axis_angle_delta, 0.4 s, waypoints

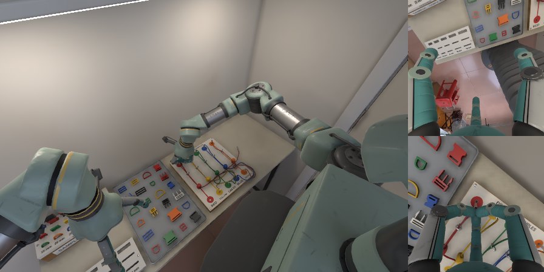R 574 -186 815, 26 11 -96, -11 -98 -14, 0, tips 0 -9 133, 8 4 132, -5 3 134. L 405 171 1070, 0 0 -100, 0 -100 0, 142, tips 0 82 147, 71 -41 147, -71 -41 147. Base. Camera 159 149 1537, 43 -54 -73, -78 -62 -1

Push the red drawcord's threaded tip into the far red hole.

right position: 0.4 -0.2 0.1; rotation: -0.48 0.88 -0.02 0.8; thumb: 0.0 0.5 -0.3; index: -0.4 -0.2 -0.3; middle: 0.6 -0.4 -0.4
left position: 0.0 0.1 0.0; rotation: -0.24 -0.97 -0.02 0.1
base: 0.0 0.0 0.0
